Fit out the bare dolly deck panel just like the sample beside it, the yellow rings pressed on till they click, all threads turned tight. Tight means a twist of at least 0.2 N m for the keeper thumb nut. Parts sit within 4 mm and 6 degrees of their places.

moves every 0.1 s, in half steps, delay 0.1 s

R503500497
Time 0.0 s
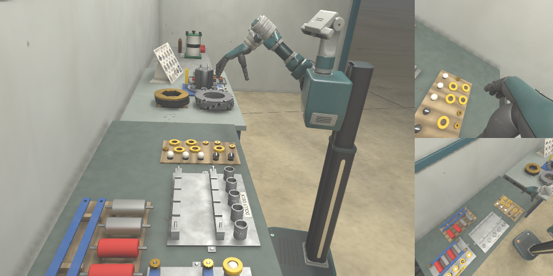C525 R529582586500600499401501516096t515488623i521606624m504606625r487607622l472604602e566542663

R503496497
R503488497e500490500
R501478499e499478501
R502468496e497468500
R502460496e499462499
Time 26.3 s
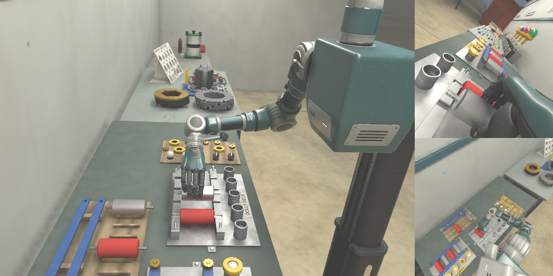C525 R501651477502597475506475403044t515517624i522576625m504576625r488576622l473573609e573602532

Rt500524495i499488498m500493498
R503498500t500522495i499489498
Ri500489498
R501504499500498500500t500521495
R500512497t500522495
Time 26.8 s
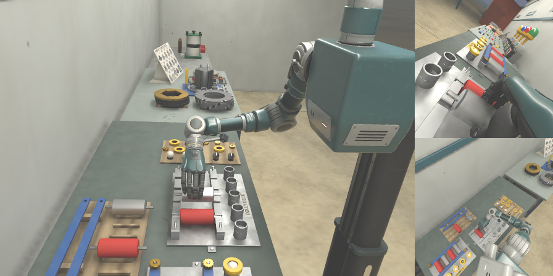C525 R502652477502597475507475403044t515517624i521576625m504576625r487576622l473573609e572602532

R500518497t500525495i500487498
R501518499t500528493i500486497m500492498
R501518499t501529493i499485497r500496499
R503518497t501528493i499486497
R503520497
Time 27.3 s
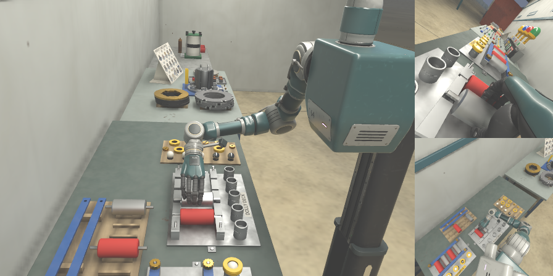C525 R501657477502597475507475403044t515517624i521576625m504576625r487576621l473573609e572604530

R501518499t501527494m501492498r500497500
R501508499
Rt500525494i500487498
hold
Rt500524495i500488498m500493499
R503502497t500518497i500491499m500495499r500498500
R503500497t500506499i500497499m500498499r500499500
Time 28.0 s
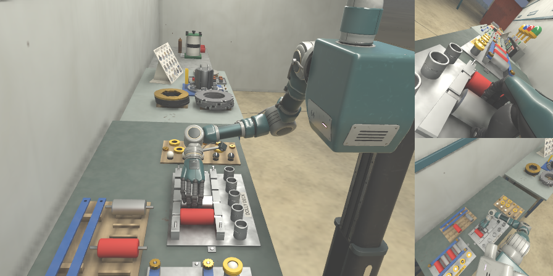C525 R501660477502597475507475403045t515516624i521576625m504576625r487576622l473573609e572604529

Rt500499500i500501500m500501500r500501500l500501500
Rt500499500i500501500l500502500
Rt500499500i500502500m500502500r500502500l500503500
Rt500498500i500502500m500503500r500503500l500503500
Rt500496500i500504500m500504500r500505500l500506500
R501498499t500497500l500507500
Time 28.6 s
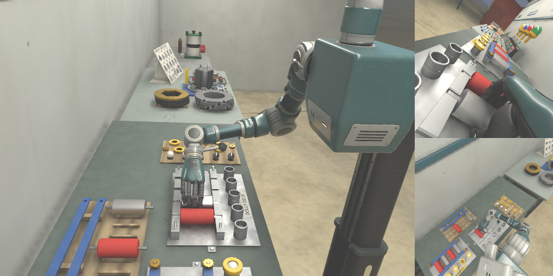C525 R501660477502597475507475403054t515512624i521580625m504581625r487581622l473579609e572605529

Rt500499500r500502500l500506500
hold
Rt500501500
R501498499
R501494499
R501478499
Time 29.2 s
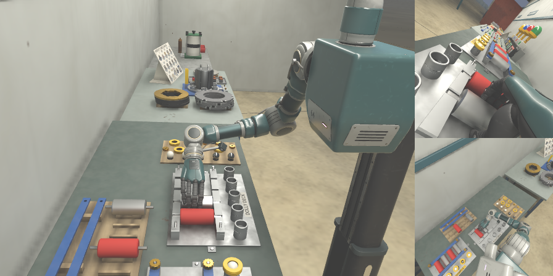C525 R501659477502597475507475403054t515512624i521581625m504582625r487582622l473583609e572604529

R502462496t500497500i500503500m500503500r500503500l500503500
R488444481
R470434462l500503500
R449444443
R437462430
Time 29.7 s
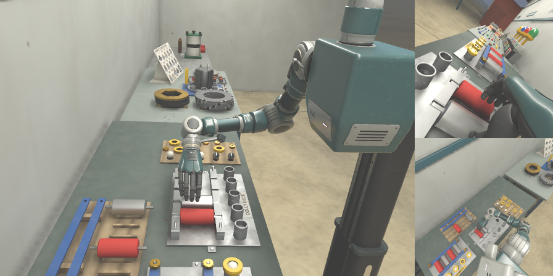C525 R497647472502597476507475403060t515509624i521584625m504584625r487585622l473587609e565604529

R432478424
R432486424
R432492424
R432496424
R433498423
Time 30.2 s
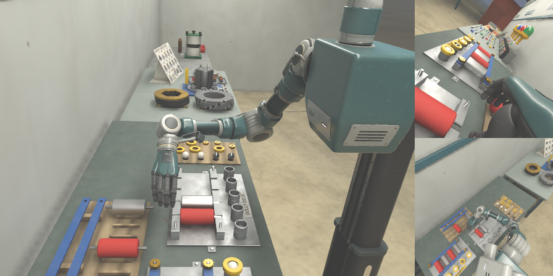C525 R476643451502597475506475403060t515509624i521584625m504584625r487585622l473587609e544608514

R433500423500502500500
R430502423
R430504423
R433508426
R441514432
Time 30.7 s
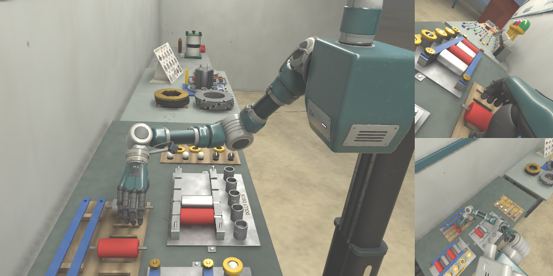C525 R458644432503597475505475403060t515509624i521584625m504584625r487585622l473587609e525605495

R459522451
R478526474
R493518490
hold
hold
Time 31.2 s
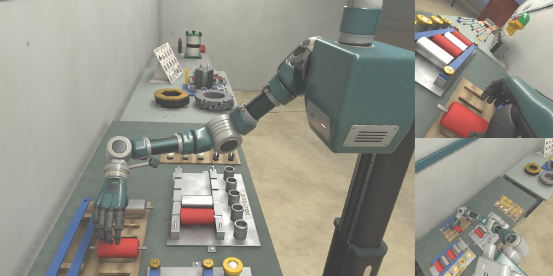C525 R450650424502597475505475403060t515509624i521584625m504584625r487585622l473587609e519602486

hold
R501514499
R501532499
R503542497500502500500
R503544497t500503500i500497500m500497500r500497500l500497500
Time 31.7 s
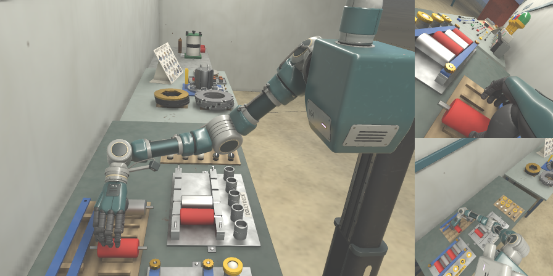C525 R450655424502597475505475403060t515509624i521584625m504584625r487585622l473587609e519603485

R504536499t500506500i500492500m500491500r500492500l500492500
R503522500i500494500m500495500r500490500l500490500
R501510499t500504500i500495500m500495500r500495500l499496500
Rt500504500i500496500m500499500r500496500l499497500
Rt500501500i500499500r500499500l500497500
